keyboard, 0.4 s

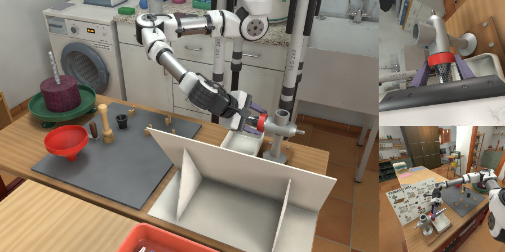R 209 579 831, 79 57 23, -30 69 -66, 57. Base. Camera 1558, -1 58 81, 100 1 0

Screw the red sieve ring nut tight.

> a1 f1 s1 i19 l9 z14
